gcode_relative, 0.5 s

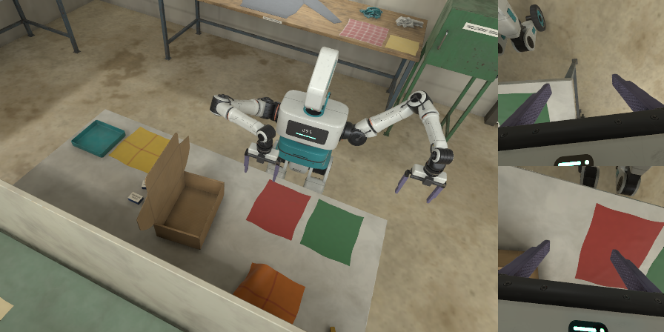R 414 -143 145, 0 0 -100, 0 100 0, 128. L 283 541 176, 0 0 -100, 0 100 0, 128. Base. Camera 1382 59 1327, -63 -17 -75, -34 94 7

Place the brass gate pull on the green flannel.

M100 (base) 79.6 0.0 0.1
